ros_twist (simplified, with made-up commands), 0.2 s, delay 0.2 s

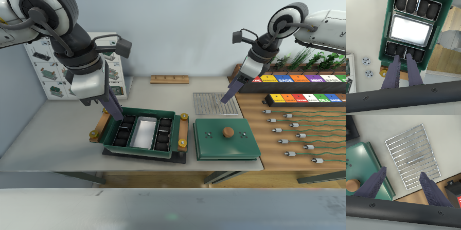R 509 -230 930, 8 15 -99, 85 -53 -1, 84. L 368 171 982, 1 -1 -100, -96 -29 0, 16. Base. Head 0 55. Camera 142 0 1294, 57 0 -82, 0 -100 0

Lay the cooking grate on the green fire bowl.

right_twist: {linear: {x: 0.081, y: 0.015, z: -0.101}, angular: {x: 0.13, y: -0.01, z: 0.86}}
right_gripper: {position: 0.084}
left_twist: {linear: {x: 0.036, y: 0.240, z: 0.057}, angular: {x: 0.00, y: 0.00, z: 0.73}}
left_gripper: {position: 0.016}
cmd_vel: {linear: {x: 0.000, y: 0.000}, angular: {z: 0.00}}
head: {pan: 0.00, tilt: 0.00}
